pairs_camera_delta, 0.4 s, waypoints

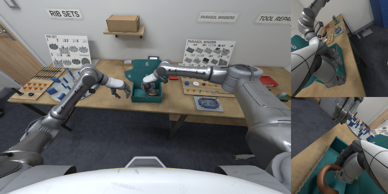R 16 -48 742, 0 62 78, -100 -1 1, 15, tips 15 30 134, 25 60 135, 7 62 136, -11 65 131. L -147 -4 631, 10 60 79, -98 19 -1, 34, tips 14 -25 134, 25 -75 135, 6 -76 135, -11 -76 131. Base. Head 0 52. Camera 621, 0 -62 -79

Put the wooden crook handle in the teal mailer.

R: position x=+1 y=+31 z=+40 rotation rx=+0.4 ry=+0.0 rz=+0.0 grip=-14 thumb thumb_x=-5 thumb_y=+15 thumb_z=-4 index index_x=-1 index_y=-7 index_z=-2 middle middle_x=-1 middle_y=-5 middle_z=-2 ring ring_x=+0 ring_y=-1 ring_z=+0 | L: position x=+0 y=+0 z=+0 rotation rx=+0.2 ry=-0.1 rz=+0.1 grip=+1 thumb thumb_x=+0 thumb_y=+0 thumb_z=+0 index index_x=+1 index_y=+0 index_z=+1 ring ring_x=+0 ring_y=+1 ring_z=+0 | base forward=+0 left=+0 turn_left=+0.0
